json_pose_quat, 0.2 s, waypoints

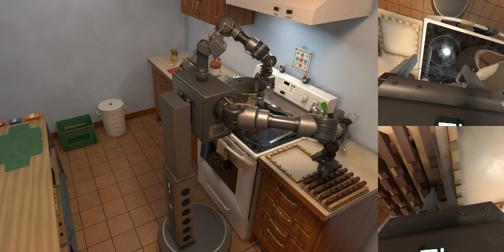R 524 -486 963, -1 0 -100, 2 100 0, 23. L 457 -30 1271, 0 0 -100, 0 100 0, 110. Base. Camera -607 -1103 2000, 39 74 -55, 88 -47 -1
{"right": {"position": [0.524, -0.486, 0.963], "rotation": [0.005, -0.011, -1.000, 0.000], "gripper": 0.023}, "left": {"position": [0.457, -0.030, 1.271], "rotation": [0.000, 0.000, -1.000, 0.000], "gripper": 0.110}, "base": [0.000, 0.000, 0.000]}

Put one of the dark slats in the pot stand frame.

{"right": {"position": [0.524, -0.485, 0.959], "rotation": [0.003, -0.011, -1.000, 0.001], "gripper": 0.000}, "base": [0.000, 0.000, 0.001]}
